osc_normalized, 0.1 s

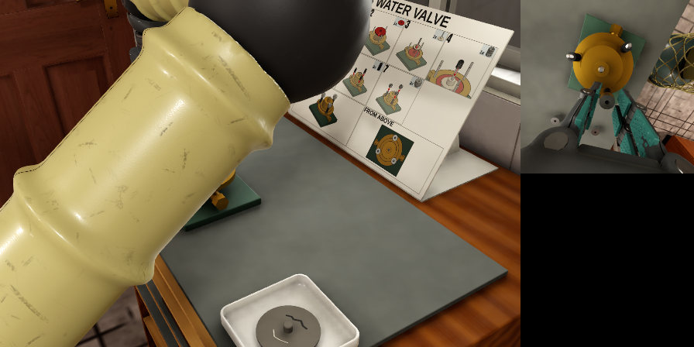R 679 45 1003, 0 0 -100, -96 27 0, 30. Camera 197 -589 1405, 63 57 -53, 65 -76 -5

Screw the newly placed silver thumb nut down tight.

[0.001, -0.007, -0.001, 0.000, 0.002, 0.343, 0.46]
